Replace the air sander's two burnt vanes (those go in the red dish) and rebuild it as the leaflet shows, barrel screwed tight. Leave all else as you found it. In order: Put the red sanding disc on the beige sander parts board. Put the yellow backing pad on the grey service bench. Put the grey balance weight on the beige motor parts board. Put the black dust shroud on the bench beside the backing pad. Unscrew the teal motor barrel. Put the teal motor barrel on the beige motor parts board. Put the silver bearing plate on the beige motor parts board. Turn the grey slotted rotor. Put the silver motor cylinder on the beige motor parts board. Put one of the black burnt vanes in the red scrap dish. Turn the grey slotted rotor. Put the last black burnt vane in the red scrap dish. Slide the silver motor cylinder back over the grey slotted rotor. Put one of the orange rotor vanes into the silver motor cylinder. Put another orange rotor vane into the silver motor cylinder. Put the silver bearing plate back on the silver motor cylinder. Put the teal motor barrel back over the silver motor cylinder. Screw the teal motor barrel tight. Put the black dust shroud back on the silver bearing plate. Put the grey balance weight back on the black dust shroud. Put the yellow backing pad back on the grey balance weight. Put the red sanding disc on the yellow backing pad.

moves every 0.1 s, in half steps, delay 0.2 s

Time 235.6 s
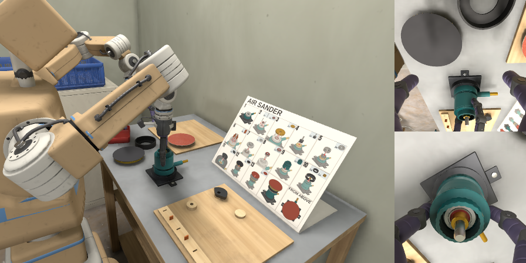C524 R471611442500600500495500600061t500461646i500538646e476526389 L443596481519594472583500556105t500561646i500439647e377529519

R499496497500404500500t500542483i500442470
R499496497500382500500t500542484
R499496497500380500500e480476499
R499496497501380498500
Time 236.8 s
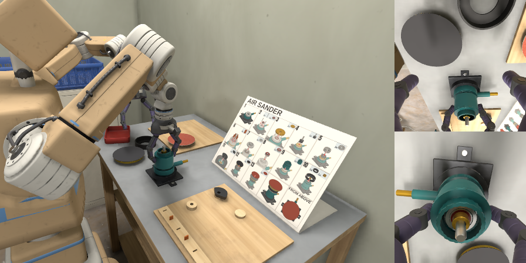C524 R471611442500600500435500424059t500463645i500538646e469517388 L443596481519594472583500556105t500561646i500439647e377529519

R500496496502380501500e504504500
R500496496502380501500e504506500
R500496496501380498500e499502502
R500496496501378498500e498502504
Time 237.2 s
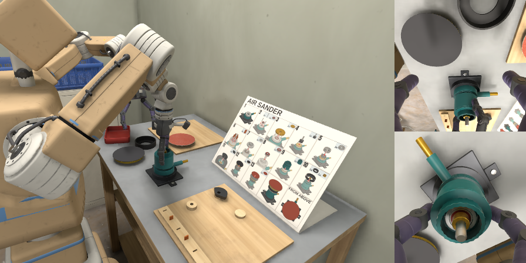C524 R471611442499600500518500402059t500462645i500538646e469517388 L442597481519594472583500556105t500561646i500439647e378529519

R500496496500382500500e501502503
R500496496502382501500e504504502
R502496496502380501500e504506502
R502496496500378500500
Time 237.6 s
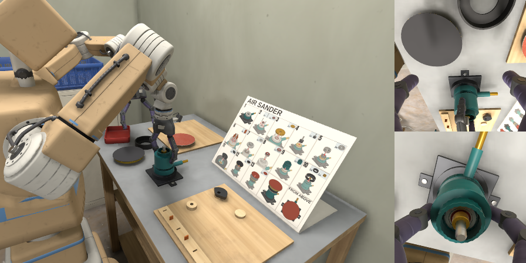C524 R471611442500600500588500453059t500463645i500538646e468517388 L443596481519594472583500556105t500561646i500439647e378529519

R502496496500388500500t500533490i500453482
R501496498502432501500t500512498i500482497
R501496498502474501500t500499500i500501500
Rt500497500i500503500
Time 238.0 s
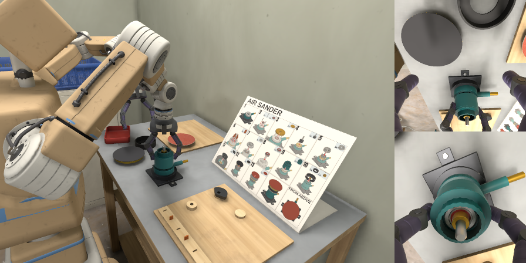C524 R471611442500600500597500526060t500462646i500539646e466515388 L442596480519594472583500556105t500561646i500439647e378529519

Rt500496500i500505500
Rt500494500i500507500
Rt500494500i500505500
Rt500497500
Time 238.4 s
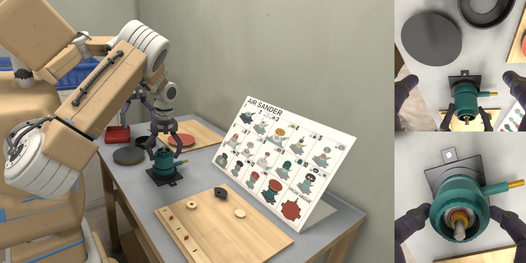C524 R471610442500600500596500528070t500457646i500543646e466515388 L443596480519594472583500556105t500561646i500439647e378529519

hold
hold
R499498497500550500500
R499498497500600500500
R500498496500620500500
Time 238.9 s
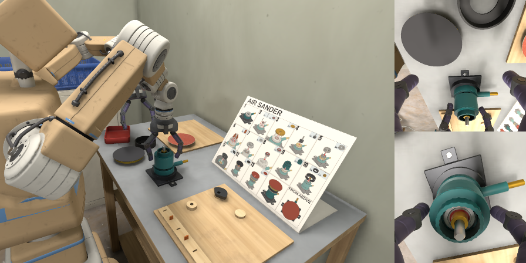C524 R471610442499600500597500524076t500453646i500546646e467515388 L443596480519594472583500556105t500561646i500439647e378529519

R500498496500620500500
R497498496498620499500
R499498497498622499500
R499498497500620500500
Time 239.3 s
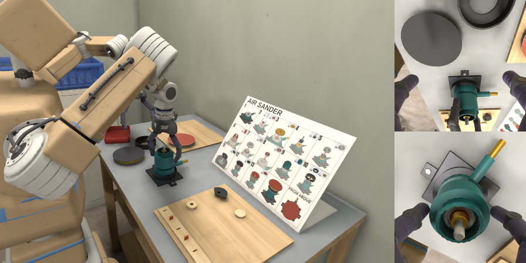C524 R472610442499600500580501440076t500453646i500546646e472520388 L443596480519594472583500556105t500561646i500439647e378529519

R499498497500618500500
R499498497500620500500
R497498496500620500500e508516506
R497498496500620500500
